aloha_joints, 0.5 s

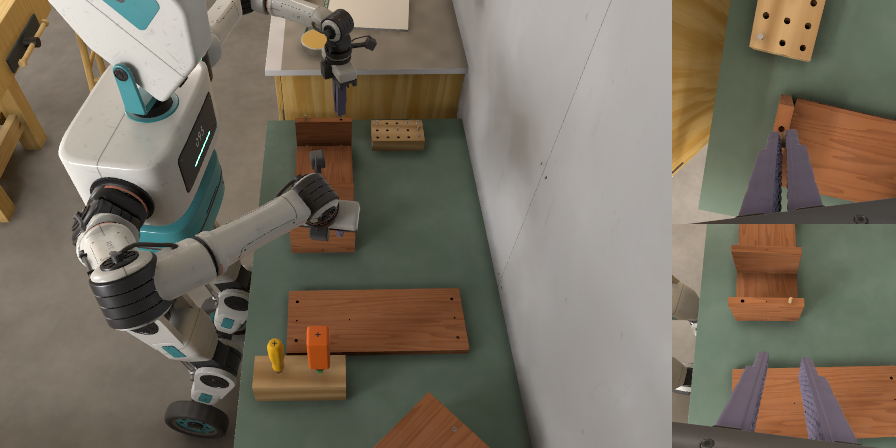R joints 136 43 -126 108 -40 59 135, 420 -98 284, 0 46 -89, 100 0 1, 34. L joints 90 87 -88 115 -90 91 58, 366 428 144, 2 1 -100, 50 -87 0, 6. Torso joints 368. Base. Camera 544 -787 1180, -10 61 -78, 99 15 -1
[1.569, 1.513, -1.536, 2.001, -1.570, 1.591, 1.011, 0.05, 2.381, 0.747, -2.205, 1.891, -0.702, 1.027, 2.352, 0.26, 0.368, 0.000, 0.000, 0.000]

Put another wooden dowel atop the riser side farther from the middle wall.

[1.564, 1.529, -1.533, 2.030, -1.560, 1.593, 1.024, 0.00, 2.382, 0.747, -2.206, 1.893, -0.703, 1.026, 2.353, 0.26, 0.368, 0.000, 0.000, 0.000]
